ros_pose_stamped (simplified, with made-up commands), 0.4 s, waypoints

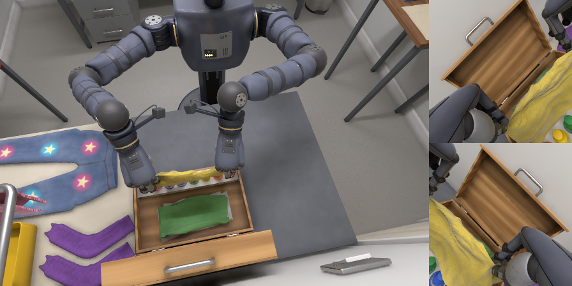R 650 -254 210, 8 3 -100, 96 28 8, 0, tips 14 39 125, 24 49 125, 7 52 126, -10 43 56, -22 42 51. L 642 -58 210, 8 -1 -100, -98 19 -8, 0, tips 11 -41 124, 19 -47 125, 2 -48 125, -10 -43 56, -22 -42 51. Base. Camera 855 -103 863, -41 5 -91, 14 99 -1
right_pose: {position: {x: 0.6502, y: -0.2544, z: 0.2105}, orientation: {x: 0.601, y: 0.798, z: 0.033, w: 0.023}}
right_gripper: {position: 0.0000}
right_thumb: {thumb_x: 0.0140, thumb_y: 0.0389, thumb_z: 0.1247}
right_index: {index_x: 0.0236, index_y: 0.0494, index_z: 0.1254}
right_middle: {middle_x: 0.0066, middle_y: 0.0523, middle_z: 0.1260}
right_ring: {ring_x: -0.0098, ring_y: 0.0426, ring_z: 0.0557}
right_little: {little_x: -0.0218, little_y: 0.0421, little_z: 0.0509}
left_pose: {position: {x: 0.6424, y: -0.0575, z: 0.2097}, orientation: {x: -0.634, y: 0.772, z: -0.029, w: 0.026}}
left_gripper: {position: 0.0000}
left_thumb: {thumb_x: 0.0112, thumb_y: -0.0407, thumb_z: 0.1240}
left_index: {index_x: 0.0190, index_y: -0.0474, index_z: 0.1245}
left_middle: {middle_x: 0.0019, middle_y: -0.0485, middle_z: 0.1251}
left_ring: {ring_x: -0.0101, ring_y: -0.0427, ring_z: 0.0558}
left_little: {little_x: -0.0218, little_y: -0.0415, little_z: 0.0509}
base: {forward: 0.0000, left: 0.0000, turn_left: 0.000}

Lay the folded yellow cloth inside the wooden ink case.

right_pose: {position: {x: 0.6721, y: -0.2589, z: 0.1794}, orientation: {x: 0.601, y: 0.798, z: 0.034, w: 0.026}}
right_thumb: {thumb_x: 0.0171, thumb_y: 0.0633, thumb_z: 0.1146}
right_index: {index_x: 0.0204, index_y: 0.0384, index_z: 0.1208}
right_middle: {middle_x: 0.0054, middle_y: 0.0403, middle_z: 0.1199}
right_ring: {ring_x: -0.0100, ring_y: 0.0421, ring_z: 0.0561}
right_little: {little_x: -0.0213, little_y: 0.0418, little_z: 0.0511}
left_pose: {position: {x: 0.6653, y: -0.0611, z: 0.1795}, orientation: {x: -0.634, y: 0.772, z: -0.034, w: 0.028}}
left_thumb: {thumb_x: 0.0177, thumb_y: -0.0642, thumb_z: 0.1138}
left_index: {index_x: 0.0194, index_y: -0.0360, index_z: 0.1197}
left_middle: {middle_x: 0.0053, middle_y: -0.0379, middle_z: 0.1189}
left_ring: {ring_x: -0.0101, ring_y: -0.0426, ring_z: 0.0559}
left_little: {little_x: -0.0214, little_y: -0.0413, little_z: 0.0512}
